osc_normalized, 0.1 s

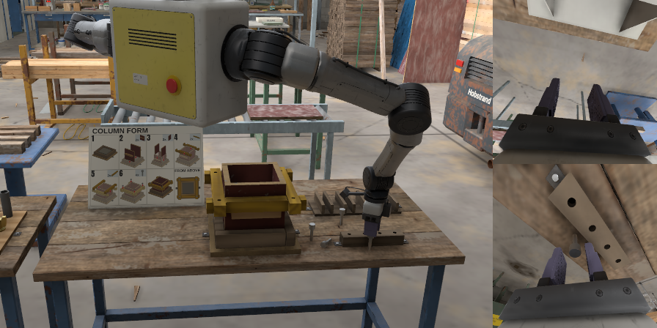R 448 -368 75, 1 1 -100, 98 20 1, 34. L 449 561 288, 1 0 -100, -67 74 0, 49. Camera -930 -883 826, 76 55 -36, 59 -81 2

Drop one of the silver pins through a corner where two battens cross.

[-0.001, -0.003, -0.027, 0.000, 0.000, 0.000, 0.28, 0.000, 0.000, 0.000, 0.000, 0.000, 0.000, -0.03]
